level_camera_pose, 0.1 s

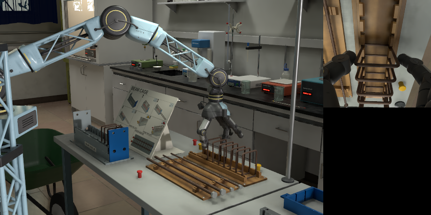R 221 526 1625, 0 100 0, 83 0 56, 77, tips 0 -51 176, 30 121 160, 0 49 178, -30 125 157. Base. Camera 621, 0 23 97, 100 0 0
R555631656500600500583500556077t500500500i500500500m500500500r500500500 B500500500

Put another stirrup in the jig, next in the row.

R555631656500600500583500556061t500503500m500494500r500496503
